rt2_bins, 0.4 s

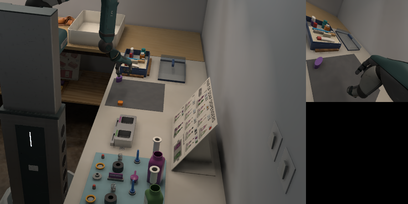R 340 -357 129, 12 1 -99, 46 -88 5, 26, tips 15 18 124, 15 75 125, 6 43 74. Base. Camera -1446 -551 1026, 86 1 -51, 6 -99 10

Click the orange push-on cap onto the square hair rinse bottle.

0 53 127 90 149 105 47 186 128 128 128 128 128 128 128 128 128 128 128 128
